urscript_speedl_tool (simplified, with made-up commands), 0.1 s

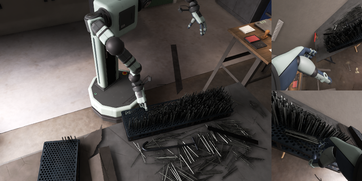R 110 1089 807, 37 93 3, 6 1 -100, 19, tips 15 25 91, 13 76 99, 5 36 62, -8 34 55. L 398 752 1135, 0 100 0, -73 0 68, 81, tips 13 10 103, 18 -89 104, 3 -89 105, -11 -90 102. Base. Camera 1161, 3 76 65, 100 -4 0

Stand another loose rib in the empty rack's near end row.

right: speedl(in_tool([-0.020, 0.025, 0.000, -0.02, 0.13, 0.07]), a=5)
right: rq_move(188)
right: set_thumb([-0.005, -0.015, -0.005])
right: set_index([0.005, -0.060, -0.005])
right: set_middle([0.000, 0.000, 0.000])
right: set_ring([0.000, 0.000, 0.000])
left: speedl(in_tool([0.000, 0.000, 0.000, 0.00, 0.00, 0.00]), a=5)
left: rq_move(0)
left: set_thumb([0.000, 0.000, 0.000])
left: set_index([0.000, 0.000, 0.000])
left: set_middle([0.000, 0.000, 0.000])
left: set_ring([0.000, 0.000, 0.000])
set_base([0.000, 0.000, 0.00])
